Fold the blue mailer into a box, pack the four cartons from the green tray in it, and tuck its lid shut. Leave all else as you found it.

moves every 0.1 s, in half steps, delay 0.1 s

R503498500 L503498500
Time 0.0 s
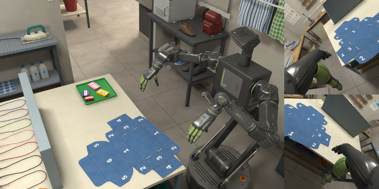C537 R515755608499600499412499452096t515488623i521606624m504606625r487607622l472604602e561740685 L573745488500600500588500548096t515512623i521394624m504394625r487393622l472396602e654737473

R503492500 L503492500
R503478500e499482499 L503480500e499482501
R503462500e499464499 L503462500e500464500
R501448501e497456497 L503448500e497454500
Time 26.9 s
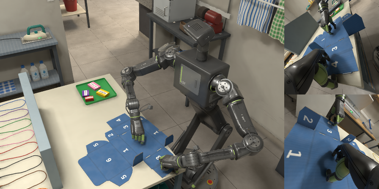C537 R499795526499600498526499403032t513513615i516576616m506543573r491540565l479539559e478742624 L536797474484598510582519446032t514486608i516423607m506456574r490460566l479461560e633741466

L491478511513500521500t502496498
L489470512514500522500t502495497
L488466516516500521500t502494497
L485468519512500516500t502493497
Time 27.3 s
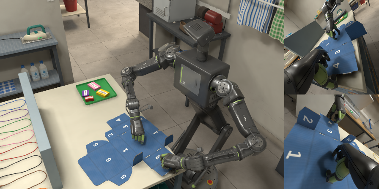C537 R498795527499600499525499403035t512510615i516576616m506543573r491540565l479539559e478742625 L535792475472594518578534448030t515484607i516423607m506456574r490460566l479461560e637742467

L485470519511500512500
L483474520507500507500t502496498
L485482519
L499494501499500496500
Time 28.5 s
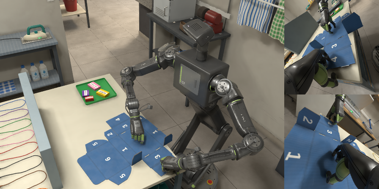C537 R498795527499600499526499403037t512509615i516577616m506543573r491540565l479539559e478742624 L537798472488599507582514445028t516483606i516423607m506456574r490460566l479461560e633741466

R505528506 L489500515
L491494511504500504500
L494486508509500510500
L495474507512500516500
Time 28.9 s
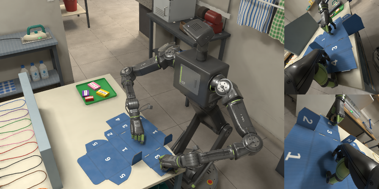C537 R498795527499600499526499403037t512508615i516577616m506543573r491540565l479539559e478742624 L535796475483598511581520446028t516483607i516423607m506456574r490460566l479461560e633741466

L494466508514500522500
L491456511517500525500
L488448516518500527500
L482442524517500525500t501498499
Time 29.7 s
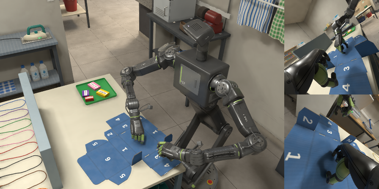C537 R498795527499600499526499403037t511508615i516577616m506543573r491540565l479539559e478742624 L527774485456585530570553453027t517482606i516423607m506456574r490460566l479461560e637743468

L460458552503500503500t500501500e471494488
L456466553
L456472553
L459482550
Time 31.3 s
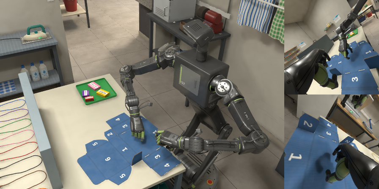C537 R498787531500600500527500404032t515514610i515579611m506543574r490540566l478539560e476737629 L527755485464590524575544450038t515490615i515418616m506456574r490460566l479461560e635731463

R488486597493484495500t500502497i500499498 L450504577482494471500t500501502
R487504608493482495500t500507499i501493497m500500499r500500499l501500499 L440526589484494474500
R487508606492482497500t501502499i501498499m500501500r500501500l501500500 L440532589484492476500
R489508604492480497500t501505499i501495499m500500499r500500499l501500499 L443536586484492476500
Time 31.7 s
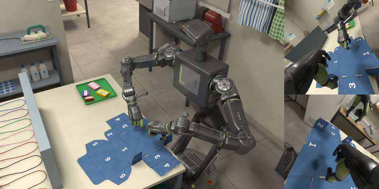C537 R495786552503600494538493408025t516519607i516574607m506543574r490540565l479539559e480733651 L516760502483598511584521450040t515491617i515415618m506456574r490460566l479461560e614733461

R489508604493480495500t501498499i500502500m500500501r500500501l500500501 L444538585486492478500t500501500
R490512603493482495500 L450548577487494479500
R492518596493482495500 L460562563490496482500
R495528563496486498500 L475574538493496490500
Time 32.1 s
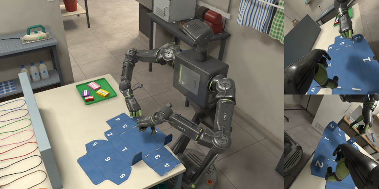C537 R492790576507599488551486415028t517517606i516576607m506543575r490540566l479539560e488728670 L504773519500600501588501453041t515492617i515415618m506456574r490460566l479461560e590737467

R498534528 L492584515
R503536506500498500500 L501586501e511536512
R504532499 L504582499e512532511
R504520499 L504564499
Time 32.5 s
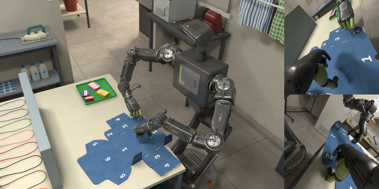C537 R492798578508599488553486416028t517517606i516576607m506543575r490540566l479539560e489729671 L504791520500600500589500454041t515492617i515415618m506456574r490460566l479461560e590745470

Rl500500499 L503546503
L501536501
L503532500
L504528499
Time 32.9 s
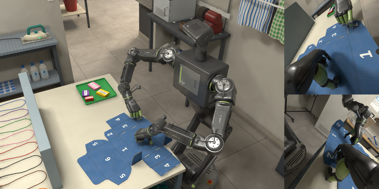C537 R493798578507599488553486416027t516518606i516576607m506543575r490540566l478539559e489730671 L503796520499600500589500454042t515493616i515415618m506456574r490460566l479461560e590748472

Lt500498501
hold
hold
L501502499
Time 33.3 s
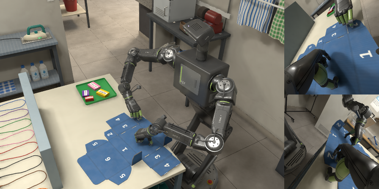C537 R493798578507599488553486416027t516518606i516576607m506543575r490540566l478539559e489730671 L504796520500600499589499454042t515492617i515414617m506456574r490460566l479461560e590748472

L500472500t500498501i500500501
Rt500499500 L497432503
R500498500 L497402503t500501500
R501480501t499499500 L503394500t500501500
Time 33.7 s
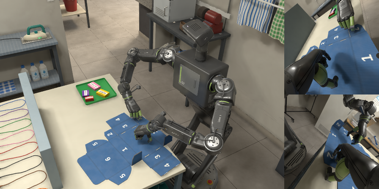C537 R492798578507599489553486416027t517518606i516576607m506543575r490540566l478539559e489730671 L502784520500600500589500454041t515491617i515415618m506456574r490460566l479461560e588743470

R503458497t498494505i499506506 L510398491501502504500t500498496i500505492
R506440476501504501500t498492510i498509511e489482491 L528422462508504512500t500495492
R508436452504508502500 L546448435512506519500i500504493
R510456424505514503500i500503504 L560470417516506524500t501496493i501504495
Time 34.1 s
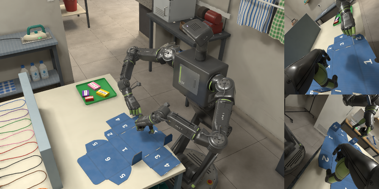C537 R493786571506599490549488414040t515509616i514585618m506543575r490540566l478539559e487727669 L509766511489599506586512451033t515487610i515420610m506456574r490460566l479461560e597737464

R511482407508518503500 L563480411516506524500t501496496
R511494401508520503500t500499501 L561484413516506524500t501496500i501504498l500500499
R511496401507520505500 L559486415516508524500t500499500i500501500
R511496401507520505500e470516401 L560496417513506521500t500499499e593482505
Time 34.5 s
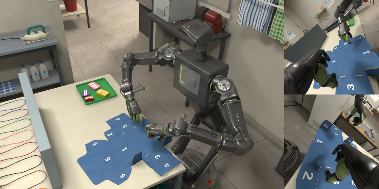C537 R494785552503600495538494408041t515509617i515585618m506543575r490540566l478539559e479733651 L520763495475595517581531450028t516483608i516424608m506456574r490460566l479461559e624735462

R511498404505520503500 L558510421508506515500
R509508414505518503500 L547540436499504501500
R508522431505514503500 L537568454492502488500l500500501
R504536462503508503500 L529584463488502481500
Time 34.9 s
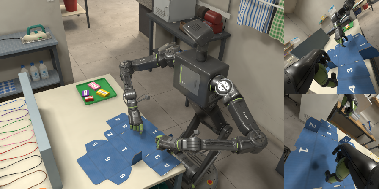C537 R496787533500600500526500403041t515508617i515585618m506543575r490540566l478539559e476736631 L530771480473594518579533448027t516482606i516424608m506456574r490460566l479461559e635733463

R501546489 L526586469486502478500
R501548501 L523582477485500481500
R501540504 L518574484489500485500
R501522504 L512560489493500490500
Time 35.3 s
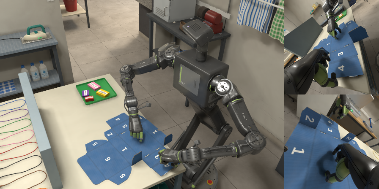C537 R496795531499600500525500403042t515508617i515585617m506543575r490540566l478539559e478740629 L536789474486599510582517445027t516482606i516424608m506456574r490460566l478461560e633737464

R501522504501500499500 L505546493
Ri500500501 L499538499
L499534501499500499500e494508503
L499520501e497500500
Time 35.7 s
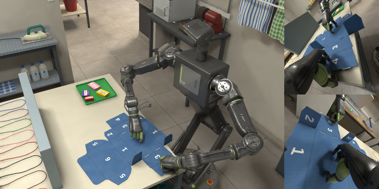C537 R496795531499600500524500403042t515507617i515584617m506543575r490540566l478539559e478740628 L536798473488599508582514445027t516482606i516424608m506456574r490460566l478461560e632739465

Rt501502500
Ri500501501
Ri500501501 Lt500501501
hold
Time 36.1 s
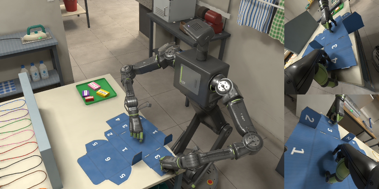C537 R496795531499600500525500403042t515508617i515585617m506543575r490540566l478539559e478740628 L536798473489599507583513445027t516482606i516424608m506456574r490460566l478461560e632739465

R501524504t501502501 L495506507t500502501
R501526504 L491504514
Rt501503501i500502502 L483502523
L480502526503500503500
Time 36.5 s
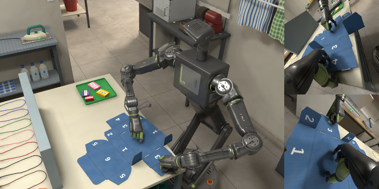C537 R496795531499600500524500403042t515507617i515584618m506543575r490540566l478539559e478740628 L535798475489599507582513445029t515484607i516424608m506456574r490460566l478461560e630739465

L485496519505500506500
R501528507 L489490515509500510500t501498499
Rt501505500i500504501 L491484514512500516500t501496499
L491478514513500521500t502495498
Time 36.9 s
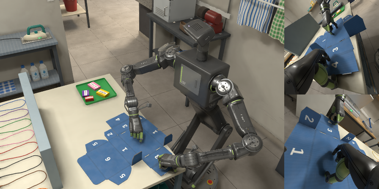C537 R496795531499600500524500403042t515506617i515583618m506543575r490540566l478539559e478740629 L534796476482598511581521446031t514486608i516424608m506456574r490460566l478461560e632740465

Rt501506500i499505501 L489472515516500521500
Ri499505501 L488470516515500519500t503494498
Rt501506500 L485470522512500516500t503494498
Ri500505501 L482472524512500513500t503494498
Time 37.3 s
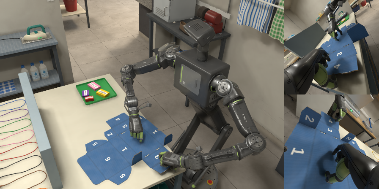C537 R496795531499600500525500403042t514507617i515584618m506543575r490540566l478539559e478740629 L533790476469593519578536448029t515485607i516424608m506456574r490460566l478461560e636741467

L479478527t503494498
Rt502506500i500506501 L482486524
L502490490496500496500t501498499
L525502465492500488500t500499500
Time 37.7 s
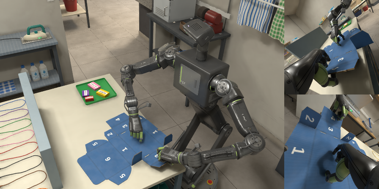C537 R496795532499600499525499403041t515509617i515586618m506543575r490540566l478539559e478740629 L531786480468592521577538448024t518479605i516424608m506456574r490460566l478461560e636740466

Ri499503501 L526524463487500479500t500501500
L517544474484500476500t499501500
L506550486484500476500t499502501
L499542496487500479500t499502501
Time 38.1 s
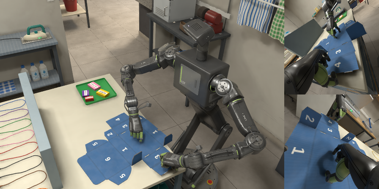C537 R496795531499600499525500403041t515509617i515586618m506543575r490540566l478539559e478740629 L536794473483598511581520446025t517480605i516424608m506456574r490460566l478461560e634739465

L496526504492500488500t499502501
L494512508e492498497
L491504511
L488498511t500501500
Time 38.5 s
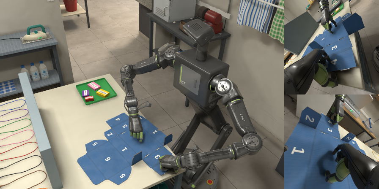C537 R496795531499600499525500403041t515508617i515586618m506543575r490540566l478539559e478740629 L535798475488599508582514445027t516482606i516424608m506456574r490460566l478461560e631739465

Ri500503501 L490492509504500504500t500501500
Rt502504501 L491486508507500510500
L494476505511500515500
L494468508514500522500
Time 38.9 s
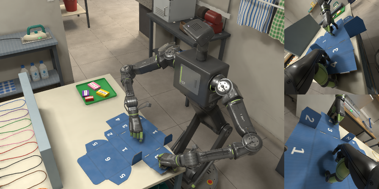C537 R496795531499600499525500403041t515508617i515585618m506543575r490540566l478539559e478740629 L533795477482598512581522446028t516483607i516424608m506456574r490460566l478461560e632740465

L492456509517500525500
L491448511517500525500
Ri499504501 L485442516517500525500
Rt502505500 L479442524516500524500
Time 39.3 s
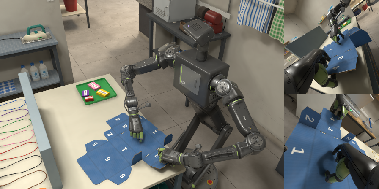C537 R496795531499600500525500403041t515508617i515585618m506543575r490540566l478539559e478740629 L530782481462589525574546451028t516483607i516424608m506456574r490460566l478461560e637741467

L473440535513500518500t500499500
L466444543511500512500e488498495
L459450547
L456460550501500501500
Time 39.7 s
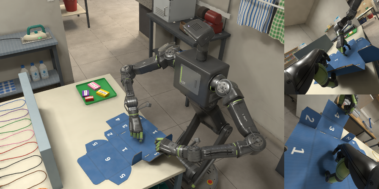C537 R496795531499600499525500403041t515508617i515585618m506543575r490540566l478539559e478740629 L523770491455584530570554453027t516483607i516424608m506456574r490460566l478461560e634741466

L456466553
L456474556
L457484551
L461492546
